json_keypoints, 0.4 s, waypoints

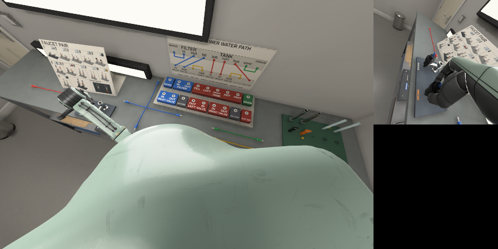R 640 388 989, 2 0 -100, 91 42 1, 17, tips 20 31 149, 20 81 150, 8 52 85, -13 49 75. Base. Camera 86 -20 1641, 38 -14 -91, -34 -94 0
{"arm": {"points": [637.7, 388.3, 1109.1, 622.9, 380.3, 988.9, 656.1, 395.8, 989.3], "thumb": [19.7, 30.8, 148.6], "index": [20.2, 81.2, 150.3], "middle": [8.3, 51.9, 85.1], "ring": [-13.3, 48.6, 75.4]}, "base": [0.0, 0.0, 0.000]}

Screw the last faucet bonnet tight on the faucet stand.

{"arm": {"points": [637.3, 388.3, 1109.2, 623.7, 380.8, 989.0, 654.5, 395.2, 989.4], "thumb": [19.7, 30.8, 148.3], "index": [20.3, 81.5, 149.9], "middle": [8.3, 53.0, 84.3], "ring": [-13.3, 49.6, 74.0]}, "base": [-0.1, 0.0, 0.000]}
